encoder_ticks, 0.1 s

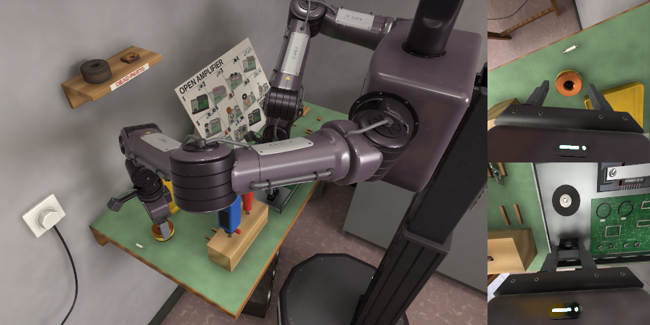R joints 100 -8 -111 102 -66 5 20, 312 97 57, 0 0 -100, -1 -100 0, 39. L joints 104 54 -126 85 -66 10 4, 514 370 53, 0 0 -100, 89 -45 0, 76. Torso joints 773. Base. Camera 33 731 804, 37 -62 -69, -86 -51 -1
3185,1953,787,3211,1294,2102,2279,39,3231,2660,620,3016,1293,2164,2097,76,773,0,0,2048

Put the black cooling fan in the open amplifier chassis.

3184,1957,785,3214,1295,2100,2278,29,3231,2659,620,3017,1293,2163,2098,76,773,0,0,2048
